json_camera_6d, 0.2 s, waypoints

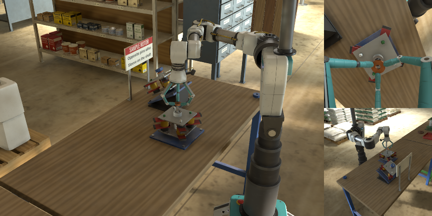R 75 0 1758, 1 88 47, -5 47 -88, 30, tips 0 -20 165, 19 12 166, -18 10 166. Base. Camera 988, -1 -88 -48
{"arm": {"position": [0.075, 0.000, 1.758], "rotation": [0.999, 0.018, -0.052, -0.054, 0.475, -0.879], "gripper": 0.030, "thumb": [0.000, -0.020, 0.165], "index": [0.019, 0.012, 0.166], "middle": [-0.018, 0.010, 0.166]}, "base": [0.000, 0.000, 0.000]}

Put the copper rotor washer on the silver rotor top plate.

{"arm": {"position": [0.075, 0.004, 1.759], "rotation": [0.999, 0.019, -0.050, -0.053, 0.471, -0.881], "gripper": 0.015, "thumb": [0.000, -0.010, 0.160], "index": [0.001, 0.003, 0.156], "middle": [0.000, 0.005, 0.157]}, "base": [0.000, 0.000, 0.000]}
